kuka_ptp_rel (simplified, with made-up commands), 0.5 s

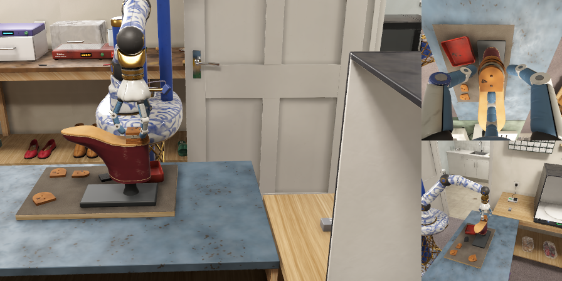R joints -22 38 -23 69 15 76 31, 605 82 237, 0 0 -100, 86 -52 0, 62, tips 0 -39 147, 34 19 147, -34 19 147. Torso joints 588. Base. Camera 1903 213 721, -93 6 -37, 6 100 0

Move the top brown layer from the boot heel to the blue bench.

GRIP(40.3)
SET_thumb({thumb_x 0.0, thumb_y 8.6, thumb_z -0.2})
SET_index({index_x -7.4, index_y -4.2, index_z -0.5})
SET_middle({middle_x 8.7, middle_y -4.7, middle_z -0.5})
